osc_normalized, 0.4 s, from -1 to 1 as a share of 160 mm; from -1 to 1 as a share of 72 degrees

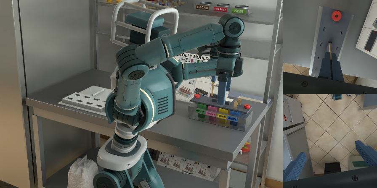R 387 -294 492, 0 0 -100, 0 100 0, 110. L 223 590 231, 0 0 -100, 17 98 0, 1. Base. Camera 520 -1452 930, -30 88 -36, 94 33 2

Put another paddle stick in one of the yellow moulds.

[0.000, 0.000, 0.000, 0.000, 0.000, 0.000, -1.00, 0.455, 0.095, -0.069, 0.000, 0.000, 0.000, 1.00, 0.000, 0.000, 0.000]
